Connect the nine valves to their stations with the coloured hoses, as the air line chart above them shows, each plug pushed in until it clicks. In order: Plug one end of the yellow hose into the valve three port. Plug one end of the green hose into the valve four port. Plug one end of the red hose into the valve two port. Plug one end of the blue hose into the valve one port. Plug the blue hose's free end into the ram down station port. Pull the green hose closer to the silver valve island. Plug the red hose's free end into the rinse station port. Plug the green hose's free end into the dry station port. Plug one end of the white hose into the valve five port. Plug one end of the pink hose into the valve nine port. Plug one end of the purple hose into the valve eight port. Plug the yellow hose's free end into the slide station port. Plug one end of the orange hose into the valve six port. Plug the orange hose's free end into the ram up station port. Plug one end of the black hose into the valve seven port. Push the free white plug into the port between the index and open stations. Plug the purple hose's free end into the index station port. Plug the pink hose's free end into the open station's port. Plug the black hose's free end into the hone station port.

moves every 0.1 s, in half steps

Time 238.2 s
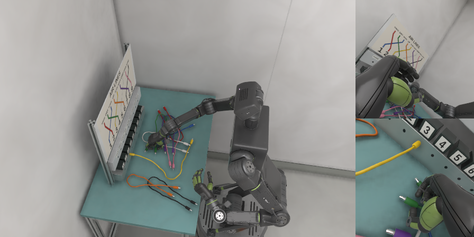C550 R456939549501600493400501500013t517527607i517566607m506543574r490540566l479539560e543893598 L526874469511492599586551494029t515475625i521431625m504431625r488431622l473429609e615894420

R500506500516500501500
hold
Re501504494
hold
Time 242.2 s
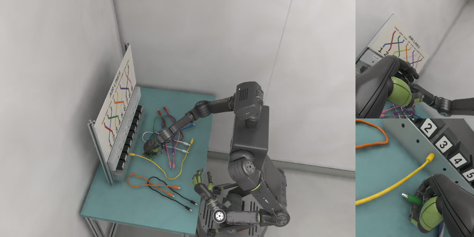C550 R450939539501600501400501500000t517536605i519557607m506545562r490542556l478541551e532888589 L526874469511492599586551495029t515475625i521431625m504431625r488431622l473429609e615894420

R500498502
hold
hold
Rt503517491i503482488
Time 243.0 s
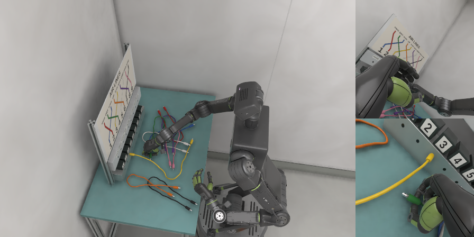C550 R450939539501600501400501500005t517533605i518560608m506545562r490542556l478541551e532888589 L526874469511492599586551495029t515475625i521431625m504431625r488431622l473429609e615894420

Rt500489501i499510499m500499505r500500503l500500503
Rt500489502i499510499m500498507r500499503l500499503
Rt500495501i499506500m500499508r500498507l501498506
Rm500500506r500500504l500499504
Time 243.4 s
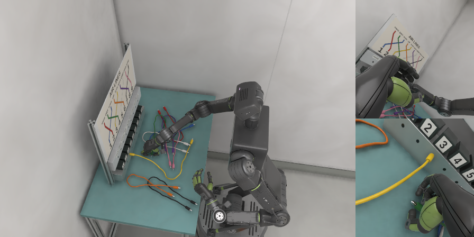C550 R450939539501600501400501500019t517523607i518570607m506544569r490541560l478540554e532888589 L526874469511492599586551495029t515475625i521431625m504431625r488431622l473429609e615894420

Rm500500505r500500503l500500503
Rr500500502l500500502
Rr500500502
Rr500500502
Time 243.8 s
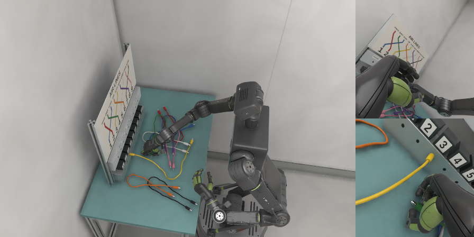C550 R450939539501600501400501500017t517524606i517569607m506543574r490541564l478540558e532888589 L526874469511492599586551495029t515475625i521431625m504431625r488431622l473429609e615894420

R502492500r500500502l501500501
R502484500
R500474502r500499501
R500472502498500498500l500499501
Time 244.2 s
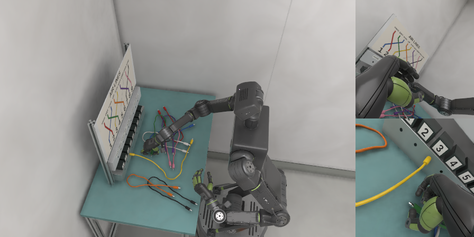C550 R450936539501600501400501500017t517524606i517569607m506543574r490541566l479540559e532887590 L526874469511492599586551495029t515475625i521431625m504431625r488431622l473429609e615894420

R501472506490500492500
R502472508483500487500
R502476510476500482500
R502482510471502479500
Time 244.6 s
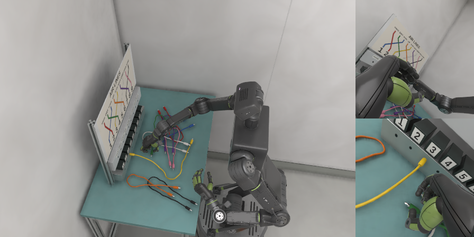C550 R450931540512598486401512500017t517524606i517569607m506543574r490540566l478539560e531884592 L526874469511492599586551495029t515475625i521431625m504431625r488431622l473429609e615894420

R500486512471504477500
R500488512473504477500
R502490510476504480500
R504490507476506482500
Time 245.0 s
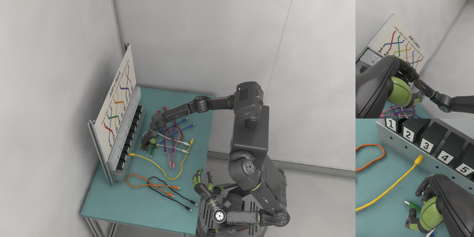C550 R451929541525592469403526499017t517524606i517569607m506543574r490540566l478539560e530882593 L526874469511492599586551495029t515475625i521431625m504431625r488431622l473429609e615894420

R502492508481506485500
R501494506486504489500
R503494504488504490500
R503494504490504492500
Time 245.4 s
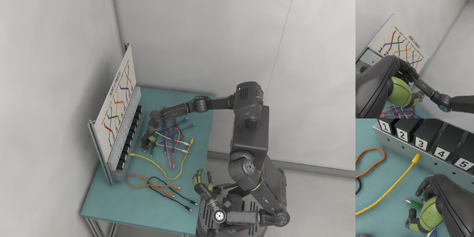C550 R452927542533584456407536499017t517524606i517569607m506543574r490540566l478539560e529882593 L526874469511492599586551495029t515475625i521431625m504431625r488431622l473429609e615894420

hold
hold
hold
R502504502500502508500
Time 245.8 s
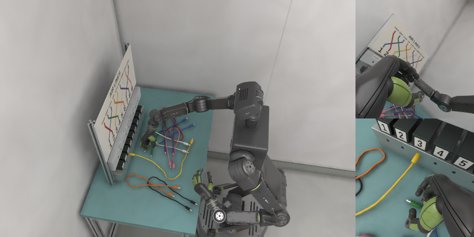C550 R452927542533583455407537499017t517524606i517569607m506543574r490540566l478539560e529882593 L526874469511492599586551495029t515475625i521431625m504431625r488431622l473429609e615894420

R503510505502504518500e527526515
R506516509501508526500
R505518507500510533500
R505520507501510535500
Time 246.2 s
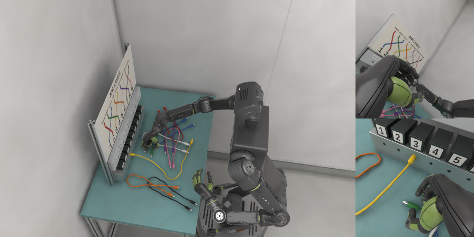C550 R451931543512588454401516505017t517524606i517569607m506543574r490540566l478539560e537888597 L526874469511492599586551494029t515475625i521431625m504431625r488431622l473429609e615894420

R505524507503510534500
R503526505501506524500
R502528502501504514500
R500524502
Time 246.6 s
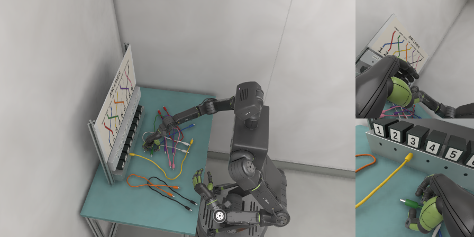C550 R451937544496589455400500509017t517524606i517569607m506543574r490540566l478539560e545894599 L526874469511492599586551494029t515475625i521431625m504431625r488431622l473429609e615894420

R500516500
hold
R502506502500500500500
Ri499500500
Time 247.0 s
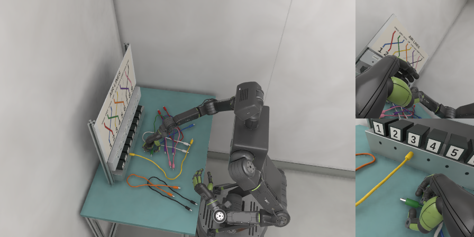C550 R451938544495589455400499509017t517524606i518569607m506543574r490540566l478539560e546894599 L527874469511492599586551495029t515475625i521431625m504431625r488431622l473429609e615894420

R502504502l501501500
Rr500500501
R502502502
R502500502
R502504502507502496500i499499501
R502510502515502495500
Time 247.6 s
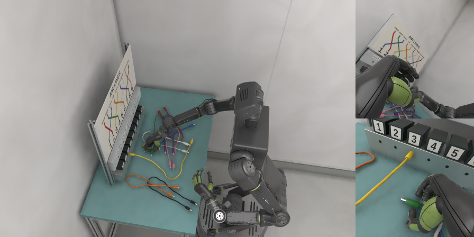C550 R451938544495590457400499509017t517524606i517569608m506543574r490540566l479540560e545894598 L526874469511492599586551495029t515475625i521431625m504431625r488431622l473429609e615894420

R502512502515500495500r500501500l500499500
R502514502511500496500
R503512504507502496500
hold
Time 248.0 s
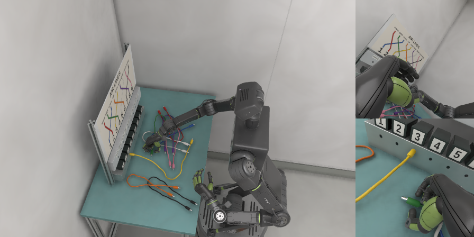C550 R451939544496594466400499510016t517524606i517568608m506543574r490541566l479539560e544894597 L527874469511492599586551495029t515475625i521431625m504431625r488431622l473429609e615894420

Ri499501500
R501510504
Rt501505500i501495500
R501506504
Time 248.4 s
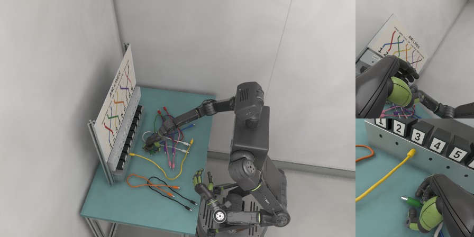C550 R451939544496594466400499510013t517526607i518566608m506543574r490541566l479539560e544894597 L527874469511492599586551495029t515475625i521431625m504431625r488431622l473429609e615894420

R501504504
R501502504t500503500i500495500
R501500504i500495500
Rt500502500i500495500
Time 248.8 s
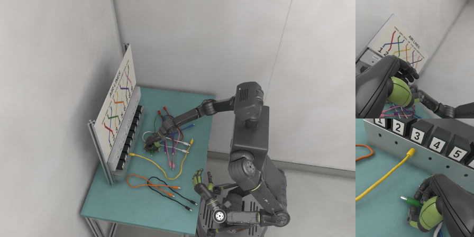C550 R451939544497594466401500510006t518531607i518560608m506543574r490541566l479539560e544894597 L526874469511492599586551495029t515475625i521431625m504431625r488431622l473429609e615894420

Rt500503500i501495500
Rt500504500i501495500
Rt500503498i501496497r500500499
Rt502513492i503487491m500500498r500500497l500501498
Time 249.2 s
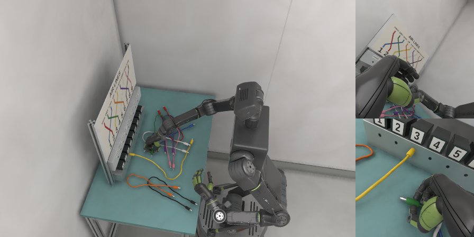C550 R451939544497594466401500510003t517532607i519557608m506543574r490541566l479539560e543894597 L526874469511492599586551495029t515475625i521431625m504431625r488431622l473429609e615894420

Rt503522485i505479483m500500497l501500497
Rt503525484i505477482m500500497r500500497
R502498500t503524485i506477483m500500497r500500497l501501497
R502492500t502521488i505480486m500500497r500500497l501500497
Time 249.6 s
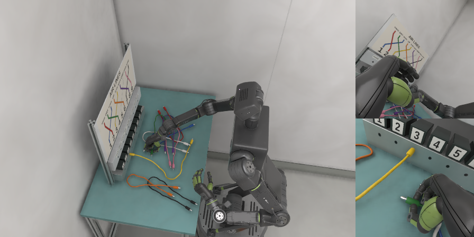C550 R451939544497594466401501510002t518534606i519557608m506543570r490541563l479539557e543894597 L526874469511492599586551495029t515475625i521431625m504431625r488431622l473429609e615894420

R502484500t501517490i503482489m500500497r500500497
R500470500t501513493i503486492m500500497r500500497l500500498
R500462500m500500497l500500498e496492503
R500456500m500500497r500501497l500500498e495490503
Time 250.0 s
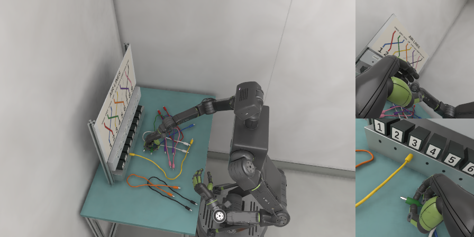C550 R451933544497594466401501510002t518534607i518557609m506544566r490540559l479540553e543892598 L526874469511492599586551495029t515475625i521431625m504431625r488431622l473429609e615894420

R502452500e491488506
R502456502m500501498l500501499
R502462500500498500500
R500478500m500501498r499501499l500501499
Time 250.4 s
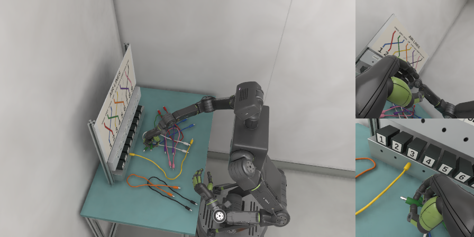C550 R451924544497594466400501510002t518534607i518557609m506544564r490541557l479540552e541890600 L526874469511492599586551495029t515475625i521431625m504431625r488431622l473429609e615894420

hold
hold
Rr500501499l500501499
R502496500
R507488505497502496500
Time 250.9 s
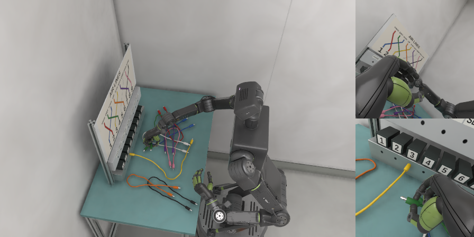C550 R452924544498594466400501510002t518534607i518557609m506545562r490543556l478541551e541889600 L526874469511492599586551495029t515475625i521431625m504431625r488431622l473429609e615894420

R510478510493504495500
R515468515491506494500
R520460518490506492500
R523450524488508492500
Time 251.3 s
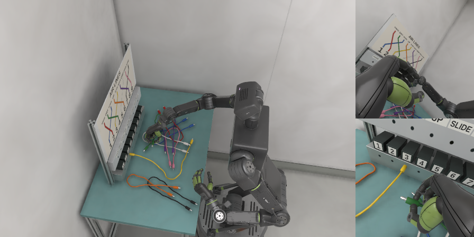C550 R455917548501591459401507514002t518534607i518557609m506545562r490543556l478542551e542888603 L526874469511492599586551495029t515475625i521431625m504431625r488431622l473429609e615894420

R528444527488508490500
R531436531486508489500e511484526
R533428532486510489500t502516491i504483489
R533426534486510491500t502518489i504481487
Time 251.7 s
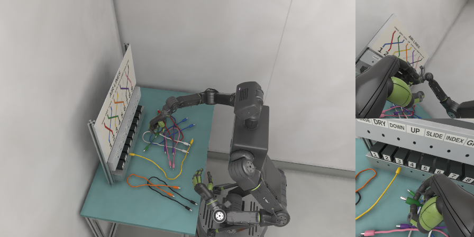C550 R462902554504586450404516521002t518534607i518557609m506545562r490543556l478542551e545884610 L526874469511492599586551495029t515475625i521431625m504431625r488431622l473429609e615894420

R532422537486510493500t502521487i505479485
R530422539486510493500t503523485i506477483
R528420539489510494500t503525482i506475480
R528420537489510496500t504526481i507474479
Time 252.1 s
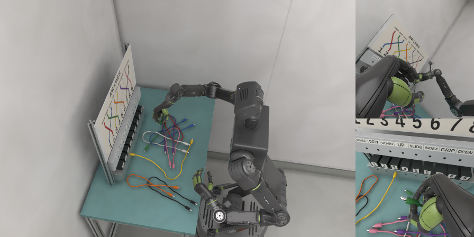C550 R468885562503581441406523527002t518534607i518557609m506545562r490543556l478542551e548877617 L526874469511492599586551494029t515475625i521431625m504431625r488431622l473429609e615894420

R526422538489512498500e511474522
R524422538489514498500e510478518
R522420538488514500500t503525483i506475480
R520420539488514502500t502521486i505478484r500501499
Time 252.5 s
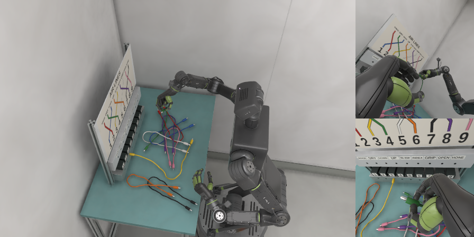C550 R472868570496575434410525535002t518534607i518557609m506545562r490543556l478542551e551872622 L526874469511492599586551494029t515475625i521431625m504431625r488431622l473429609e615894420

R520420539489514504500t502517490i504482488m500501499l500501499
R521420537489514506500t501513493i503485491
R521420535489514506500
R518418531487514507500l500500501
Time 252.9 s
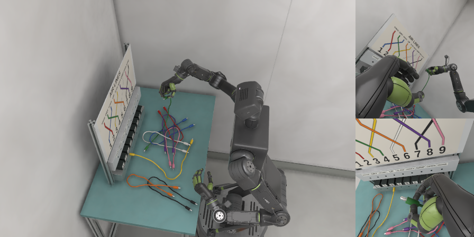C550 R476850578485569429413524543003t517534607i519557609m506546562r490543555l478542550e554865627 L527874470511492599586551494029t515475625i521431625m504431625r488431622l473429609e615894420

R518416527485514509500t502516491i503483489m500500501r500500501
R519414523484512511500t503519489i504481487e502478508
R520414520482510514500t503521486i504479484e501482506
R519414515482508514500t504523484i505477482e499484504
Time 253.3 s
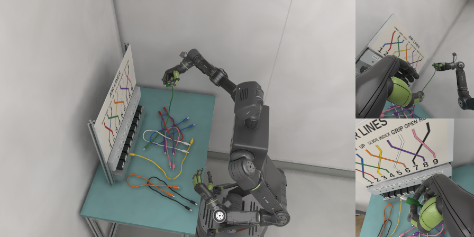C550 R480831583472557423415522547002t518534607i519557609m506546562r490543556l477542551e555860629 L527874470511492599586551494029t515475625i521431625m504431625r488431622l473429609e615894420

R518412511481508516500t504526482i506475480
R517410505479506516500i506475479
R516412501477506517500
R518412497475504517500
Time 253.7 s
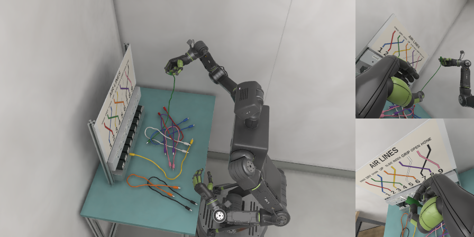C550 R483814585463542417415520548002t518534607i518557609m506546562r490543556l477542551e554856629 L527874470511492599586551494029t515475625i521431625m504431625r488431622l473429609e615894420

R517412495475500517500
R517412495475498519500e476486491
R517412493473498520500
R515416491473496518500
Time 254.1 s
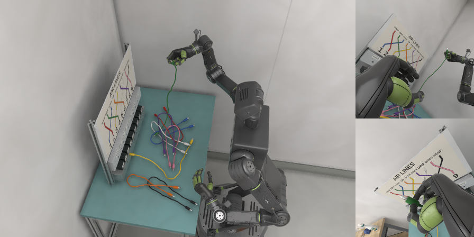C550 R487791583459517410412516544002t518534607i518557609m506546562r490543556l477542551e550853628 L527874470511492599586551494029t515475625i521431625m504431625r488431622l473429609e615894420

R517418493475496517500
R515426493476496515500
R513434493478494513500
R511442494480494510500
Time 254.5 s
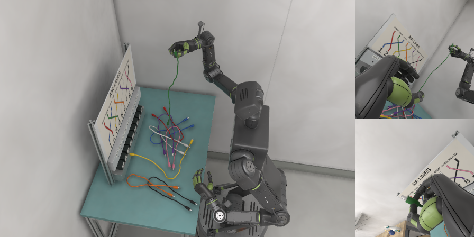C550 R490775582462497408408514538002t518534607i518557609m506546562r490543556l477542551e545849626 L527874470511492599586551494029t515475625i521431625m504431625r488431622l473429609e615894420

R509454494484496509500
R507464495487496507500e481494487
R505472497491496506500t503523485i506477483r500500499
R502484498t502519488i504481486m500500498r500501498l500500499
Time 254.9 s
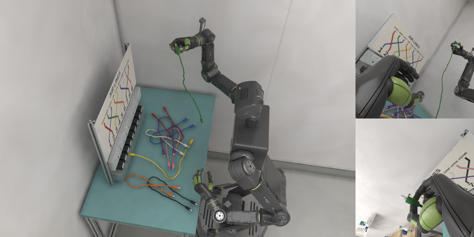C550 R491768581465487407407512534002t518534607i518557609m506546562r490543556l477542551e542847624 L527874469511492599586551495029t515475625i521431625m504431625r488431622l473429609e615894420

R500496498498500500500t501514492i503485490
Rt501513493i503486491m500500499l501500499
Rm500500501r499500500l501500500
hold
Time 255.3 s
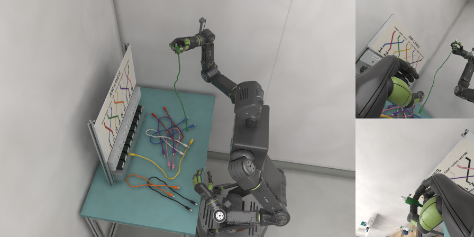C550 R491768581464486408407513534002t518534607i519557609m506546561r490544554l478542550e542847623 L527874470511492599586551495029t515475625i521431625m504431625r488431622l473429609e615894420

hold
Rr500499501l500499501
R499498496
hold
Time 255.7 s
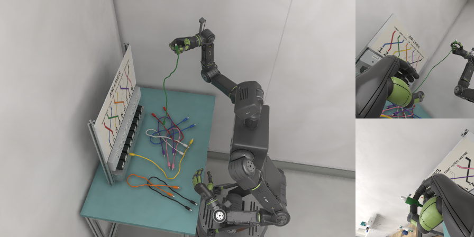C550 R491768581464486408407513534003t518534607i519557609m506546562r490543555l477542551e542847623 L527874470511492599586551494029t515475625i521431625m504431625r488431622l473429609e615894420

hold
hold
hold
hold
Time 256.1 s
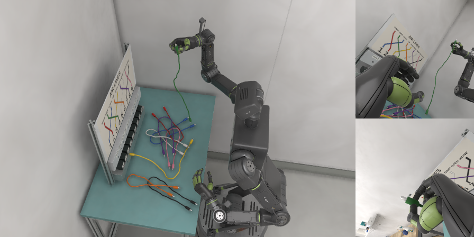C550 R491768581464486408407513534003t518534607i519557609m506546562r490543556l477541551e542847623 L527874469511492599586551494029t515475625i521431625m504431625r488431622l473429609e615894420

hold
hold
hold
hold
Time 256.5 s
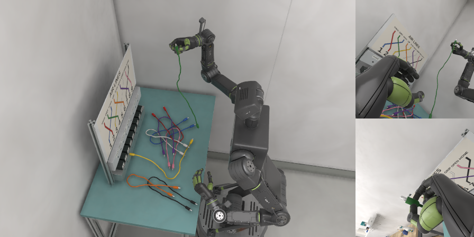C550 R491768581464486408407513534003t518534607i519557609m506546562r490543556l477541551e542847623 L527874469511492599586551494029t515475625i521431625m504431625r488431622l473429609e615894420

hold
hold
hold
hold
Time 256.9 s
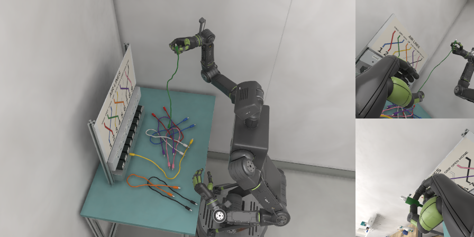C550 R491768581464486408407513534003t518534607i519557609m506546562r490543556l477541551e542847623 L527874469511492599586551494029t515475625i521431625m504431625r488431622l473429609e615894420

hold
hold
hold
hold
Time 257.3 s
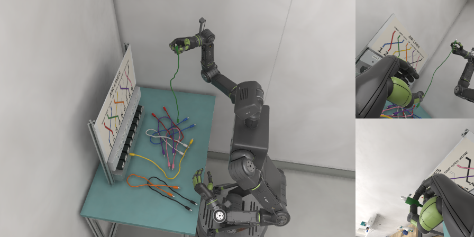C550 R491768581464486408407513534003t518534607i519557609m506546562r490543556l477541551e542847623 L527874469511492599586551494029t515475625i521431625m504431625r488431622l473429609e615894420

hold
hold
hold
hold
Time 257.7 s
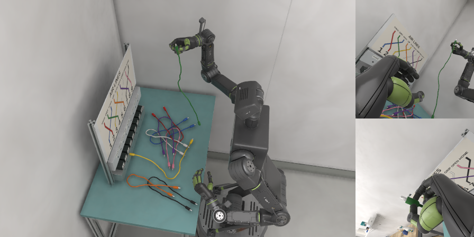C550 R491768581464486408407513534003t518534607i519557609m506546562r490543556l477541551e542847623 L527874469511492599586551494029t515475625i521431625m504431625r488431622l473429609e615894420

hold
hold
hold
hold
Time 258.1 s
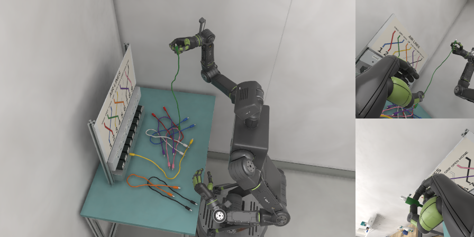C550 R491768581464486408407513534003t518534607i519557609m506546562r490543556l477541551e542847623 L527874469511492599586551494029t515475625i521431625m504431625r488431622l473429609e615894420

hold
hold
hold
hold
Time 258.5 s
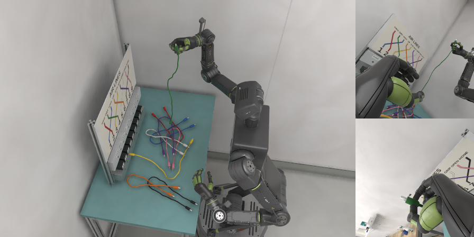C550 R491768581464486408407513534003t518534607i519557609m506546562r490543556l477541551e542847623 L527874469511492599586551494029t515475625i521431625m504431625r488431622l473429609e615894420

hold
hold
hold
hold
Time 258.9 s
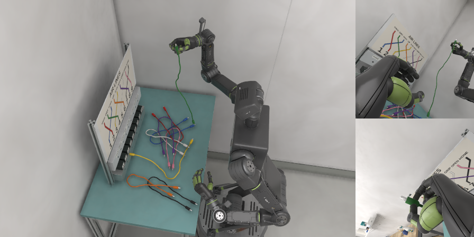C550 R491768581464486408407513534003t518534607i519557609m506546562r490543556l477541551e542847623 L527874469511492599586551494029t515475625i521431625m504431625r488431622l473429609e615894420

hold
hold
hold
hold
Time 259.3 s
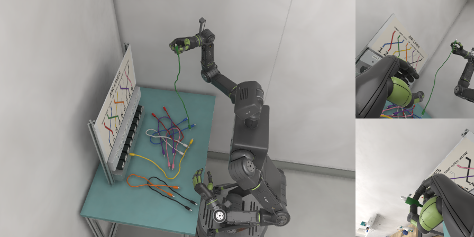C550 R491768581464486408407513534003t518534607i519557609m506546562r490543556l477541551e542847623 L527874469511492599586551494029t515475625i521431625m504431625r488431622l473429609e615894420

hold
Rt503513493
hold
hold
